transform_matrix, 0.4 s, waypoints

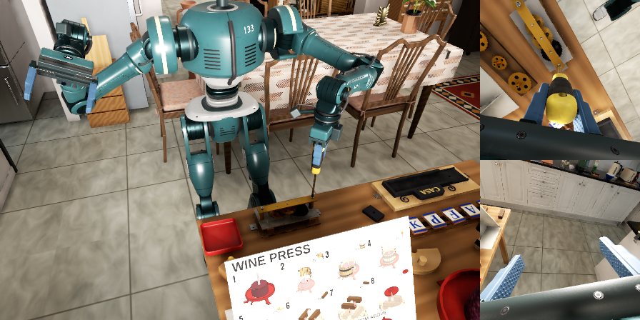R 402 -468 474, 90 -17 -41, 3 -90 43, 110. L 490 160 240, -1 -1 -100, -69 72 0, 32. Base. Camera 1154 -261 816, -76 21 -61, 28 96 -1
right matrix: 0.445 0.028 0.895 0.402 0.399 -0.901 -0.170 -0.468 0.802 0.433 -0.412 0.474; gripper: 0.110
left matrix: -0.720 -0.694 -0.009 0.490 -0.694 0.720 -0.008 0.160 0.012 0.001 -1.000 0.240; gripper: 0.032
base: 0.000 0.000 0.000

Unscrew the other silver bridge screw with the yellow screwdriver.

left matrix: -0.162 -0.987 -0.003 0.488 -0.987 0.162 -0.018 0.161 0.019 0.000 -1.000 0.240; gripper: 0.000
